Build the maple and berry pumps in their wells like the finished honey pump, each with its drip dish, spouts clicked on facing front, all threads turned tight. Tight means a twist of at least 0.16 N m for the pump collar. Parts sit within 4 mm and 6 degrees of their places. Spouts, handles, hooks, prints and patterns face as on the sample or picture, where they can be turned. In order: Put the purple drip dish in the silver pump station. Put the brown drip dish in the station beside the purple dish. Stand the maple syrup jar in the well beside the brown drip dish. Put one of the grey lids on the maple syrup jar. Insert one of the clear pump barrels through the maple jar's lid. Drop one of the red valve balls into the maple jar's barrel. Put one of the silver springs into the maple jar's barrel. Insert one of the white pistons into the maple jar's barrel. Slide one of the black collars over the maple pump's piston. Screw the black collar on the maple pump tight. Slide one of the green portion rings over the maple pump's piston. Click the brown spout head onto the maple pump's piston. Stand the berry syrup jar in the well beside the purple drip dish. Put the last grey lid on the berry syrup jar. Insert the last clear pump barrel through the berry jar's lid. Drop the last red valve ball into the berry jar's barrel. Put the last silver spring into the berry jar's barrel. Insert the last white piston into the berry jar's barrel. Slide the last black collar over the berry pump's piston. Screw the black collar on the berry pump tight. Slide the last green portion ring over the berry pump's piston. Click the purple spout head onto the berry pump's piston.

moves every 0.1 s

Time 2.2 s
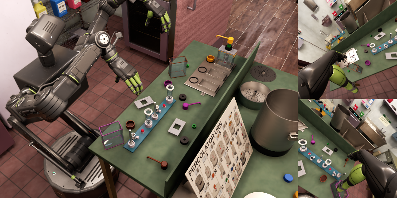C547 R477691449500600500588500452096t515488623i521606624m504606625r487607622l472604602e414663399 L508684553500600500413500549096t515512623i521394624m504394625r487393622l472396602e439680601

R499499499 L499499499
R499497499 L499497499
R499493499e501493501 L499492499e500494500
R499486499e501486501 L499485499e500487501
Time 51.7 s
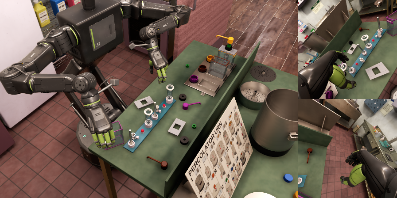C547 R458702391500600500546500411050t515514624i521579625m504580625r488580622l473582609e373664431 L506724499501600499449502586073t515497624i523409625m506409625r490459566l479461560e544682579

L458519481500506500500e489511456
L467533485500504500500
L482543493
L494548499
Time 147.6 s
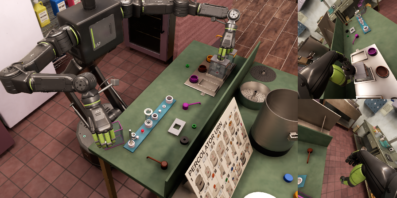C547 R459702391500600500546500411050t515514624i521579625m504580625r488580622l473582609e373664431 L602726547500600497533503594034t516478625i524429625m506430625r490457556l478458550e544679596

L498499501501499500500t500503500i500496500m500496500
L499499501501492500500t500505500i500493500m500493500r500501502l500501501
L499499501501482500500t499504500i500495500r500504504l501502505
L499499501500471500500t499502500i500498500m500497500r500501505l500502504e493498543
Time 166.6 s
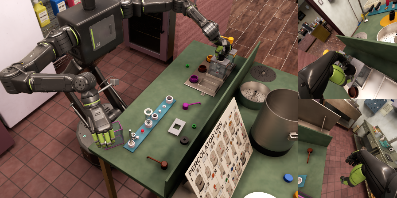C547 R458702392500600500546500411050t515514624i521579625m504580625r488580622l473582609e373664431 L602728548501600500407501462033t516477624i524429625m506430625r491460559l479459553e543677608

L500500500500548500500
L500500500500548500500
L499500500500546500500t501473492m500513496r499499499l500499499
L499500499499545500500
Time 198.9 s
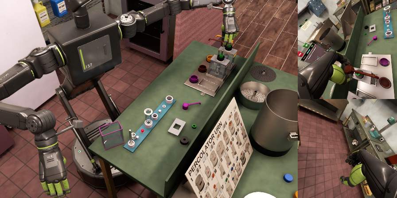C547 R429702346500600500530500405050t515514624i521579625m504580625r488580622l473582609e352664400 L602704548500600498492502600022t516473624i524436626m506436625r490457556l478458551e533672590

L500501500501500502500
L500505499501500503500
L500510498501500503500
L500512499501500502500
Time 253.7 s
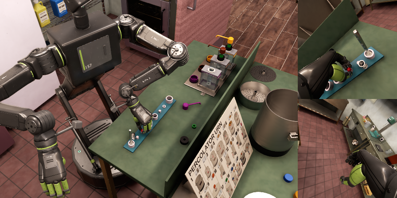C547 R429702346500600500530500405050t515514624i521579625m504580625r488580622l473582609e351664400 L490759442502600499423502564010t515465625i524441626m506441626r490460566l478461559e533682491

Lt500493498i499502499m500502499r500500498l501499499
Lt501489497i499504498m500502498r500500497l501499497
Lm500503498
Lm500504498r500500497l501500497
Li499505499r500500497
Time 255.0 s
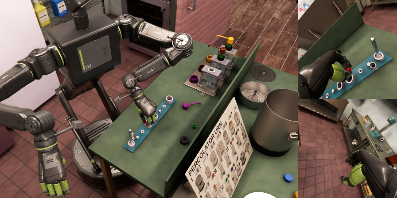C547 R429703346500600500530500405050t515514624i521579625m504580625r488580622l473582609e351664400 L497747447502600499423502564008t515464624i524441625m506441625r490459557l479459552e539673501

L542481529500499500500e524481553
L542486530500499500500e520484556
L542487531500499500500t501492498r500498499l500499499
L542487531500499500500
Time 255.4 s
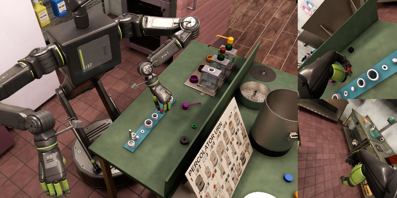C547 R429702346500600500530500405050t515514624i521579625m504580625r488580622l473582609e351664400 L515740460502600499422502563008t515464624i524441625m506441625r490458556l478458551e548666526

L541488532501499500500
L541487533500498500500
L540487534
L540487535500499500500
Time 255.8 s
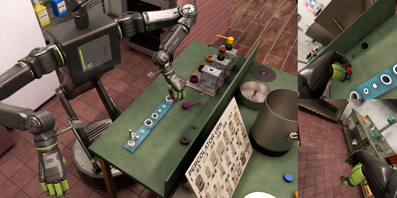C547 R429702346500600500530500405050t515514624i521579625m504580625r488580622l473582609e351664400 L533735474501600499421502561008t515464624i524441625m506441625r490457556l478458551e548666556

L540487535
L540487535500499499500
L538487535500498499500
L538487536
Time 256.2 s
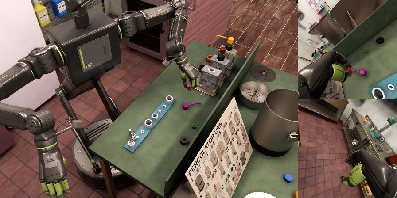C547 R429702346500600500530500405050t515514624i521579625m504580625r488580622l473582609e351664400 L549730488502600499420502560008t515464624i524441625m506441625r490457556l478458551e538673582

L537487537501499500500e473519537
L537487538e475520530
L536487537500499500500e478519523
L536487537e481514518
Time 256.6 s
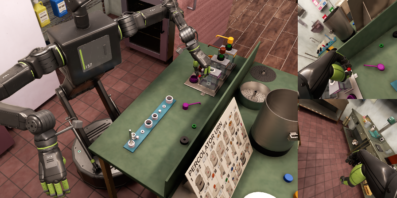C547 R429702346500600500530500405050t515514624i521579625m504580625r488580622l473582609e352664400 L567724506501600499419501559008t515464624i524441625m506441625r490457556l478458551e527681595

L535489537500499499500e483512515
L533491536501498499500e487510511
L528495530e492506506
L522500523e494504505
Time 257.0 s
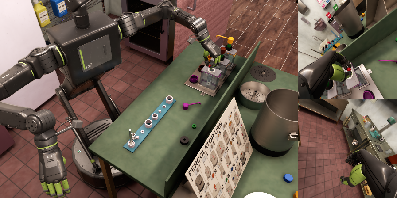C547 R429702346500600500530500405050t515514624i521579625m504580625r488580622l473582609e352664400 L581721521501600499418501557008t515464624i524441625m506441625r490457556l478458551e522685600

L513503514
L506506507
hold
hold
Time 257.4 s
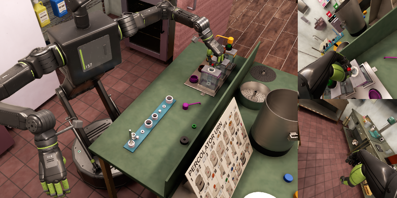C547 R429702346500600500530500405050t515514624i521579625m504580625r488580622l473582609e352664400 L585723525501600500418501557008t515464624i524441625m506441625r490457556l478458551e521686601

L499499500
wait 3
L498499500
L498499499
hold
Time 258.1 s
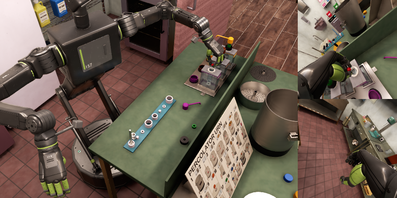C547 R429702346500600500530500405050t515514624i521579625m504580625r488580622l473582609e352664400 L585723525502600500418502557008t515464624i524441625m506441625r490457556l478458551e521686601

hold
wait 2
L499501501500502500500
L499502501500503500500
L499503501499502500500
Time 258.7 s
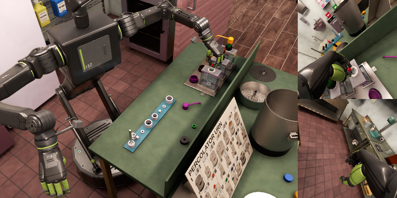C547 R429702346500600500530500405050t515514624i521579625m504580625r488580622l473582609e352664400 L585724525502600500419501559008t515464624i524441625m506441625r490457556l478458551e521686601

L499503500
L499502500500501500500
L499501500t501496499i500502499m500502499
Lt500499500i500501500m500501500
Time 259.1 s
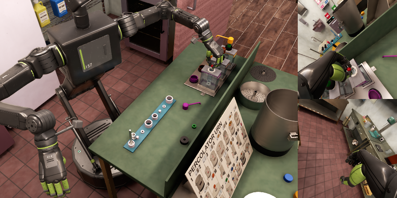C547 R429702346500600500530500405050t515514624i521579625m504580625r488580622l473582609e352664400 L585725525501600499420502560009t515464625i524441625m506441625r490457556l478458551e520686601

Lt500502500i500498500m500498500
Lt500504500i500496500m500495500
Lt500510500i500491500m500491500r500501502l500501501
Lt500509500m500492500r500504504l501503503
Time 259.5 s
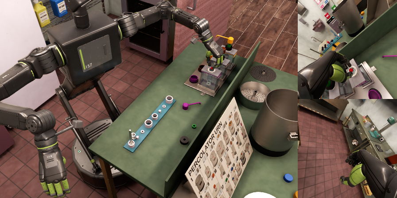C547 R429702346500600500530500405050t515514624i521579625m504580625r488580622l473582609e352664400 L585725525501600499420502560018t515469625i524436625m506436625r490457556l478458551e520686601

Lt500505499i500496500m500496500r500501505l501502506
Lr500501503l501501504
Lr500499505l500500502
Ll500500502
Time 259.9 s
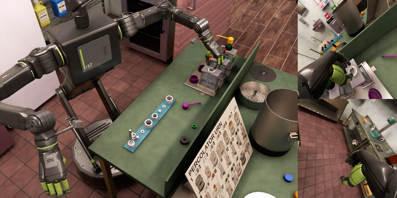C547 R429702346500600500530500405050t515514624i521579625m504580625r488580622l473582609e352664400 L585725525501600499420502560027t515474624i524432625m506432625r490459561l479460556e520686601

hold
Lr500500502
Ll500500502
Lr500501501
Lr500501501
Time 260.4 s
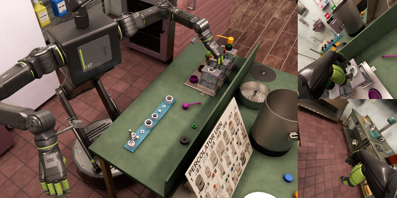C547 R429702346500600500530500405050t515514624i521579625m504580625r488580622l473582609e352664400 L585725525501600499420502560027t515474624i524432625m506432625r490459565l478460559e520686601

L499496501
L499490500l501501501
L495482495
L486476487
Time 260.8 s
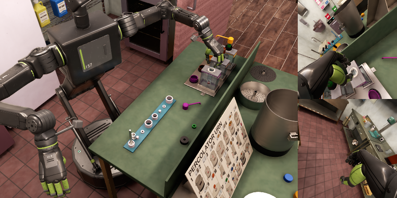C547 R429702346500600500530500405050t515514624i521579625m504580625r488580622l473582609e352664400 L583720523501600499420502560027t515474624i524432625m506432625r490460566l479461560e521685601

L476480477t500506500i500495500m500494500
L468492468500501500500e510495492
L463504464e513493488
L462510463e515489487
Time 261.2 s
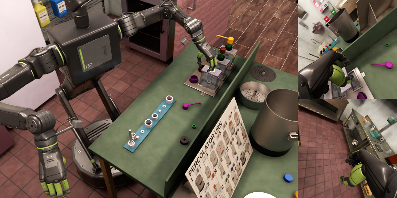C547 R429702346500600500530500405050t515514624i521579625m504580625r488580622l473582609e352664400 L569718509502600499421502561038t515479624i524427625m506427625r490460566l479461560e525683597

L462513464500501501500e518486482
L462513464t500501501
L462513464
L462513464
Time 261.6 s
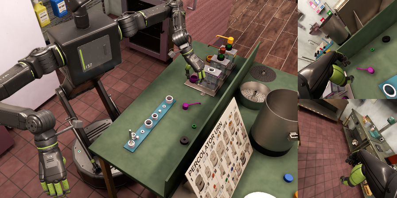C547 R429702346500600500530500405050t515514624i521579625m504580625r488580622l473582609e352664400 L555723495501600499421501562039t515480624i524427625m506426625r490460566l479461560e534675588

L462512464
L462512465500501500500e525478450
L461513466e522479442
L461512467e518484436
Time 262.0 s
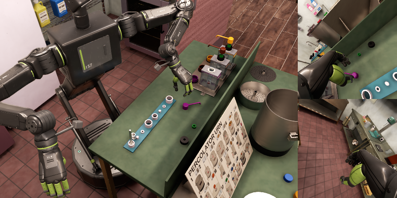C547 R429703346500600500530500405050t515514624i521579625m504580625r488580622l473582609e352664400 L537730477502600500422502562039t515480625i524427625m506426625r490460566l479461560e545666566

L459512467e514490433
L459512467e509494432
L460513468500501501500e500499430
L459513469e494503431
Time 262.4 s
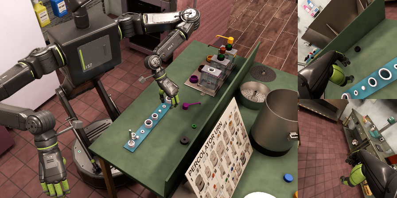C547 R429703346500600500530500405050t515514624i521579625m504580625r488580622l473582609e352664400 L521735464501600500422501563039t515480625i524427625m506426625r490460566l479461560e549663536

L458513470e489506433
L458512471499501500500
L458513471
L457513471e475515444
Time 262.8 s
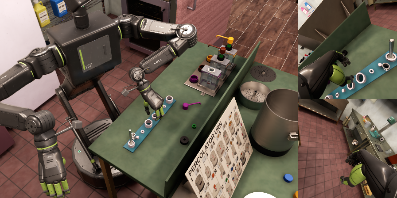C547 R429702346500600500530500405050t515514624i521579625m504580625r488580622l473582609e351664400 L501742449501600499423501563039t515480625i524427625m506426625r490460566l479461560e543668508

L458512473500501500500e471514449
L459512474e470513455
L464511476e471513462
L471508481e475510472
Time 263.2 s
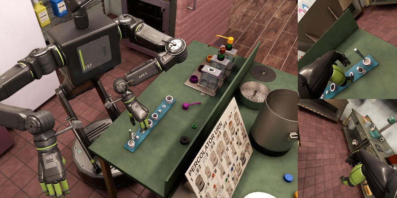C547 R428702346500600500530500405050t515514624i521579625m504580625r488580622l473582609e351664400 L484748437501600500423501564039t515480625i524427625m506426625r490460566l479461560e530674487

L479506487499501500500
L486504492
L493501496
hold
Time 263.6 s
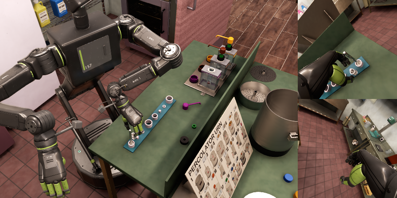C547 R429702346500600500530500405050t515514624i521579625m504580625r488580622l473582609e352664400 L478749433501600499424502565039t515480625i524427625m506426625r490460566l479461560e524676482

L500499501
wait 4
L502499502
hold
hold
